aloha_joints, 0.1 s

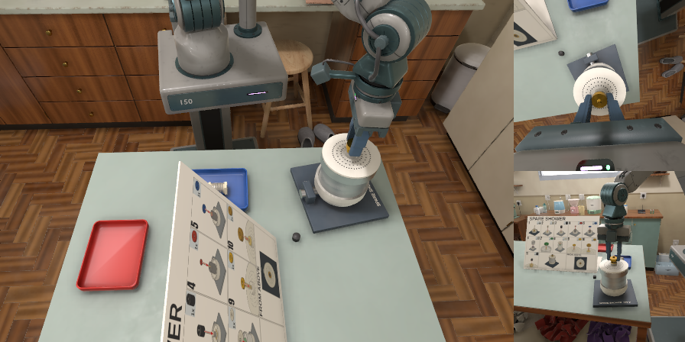R joints -7 29 28 95 -15 59 -35, 523 242 172, 1 0 -100, -97 26 -1, 27. Torso joints 525. Base. Camera 892 -24 627, -59 13 -80, 20 98 1
[-0.128, 0.506, 0.483, 1.664, -0.267, 1.032, -0.616, 0.24, 0.525, 0.000, 0.000, 0.000]

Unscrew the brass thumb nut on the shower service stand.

[-0.051, 0.535, 0.601, 1.663, -0.349, 1.045, -1.099, 0.00, 0.525, 0.000, 0.000, 0.000]
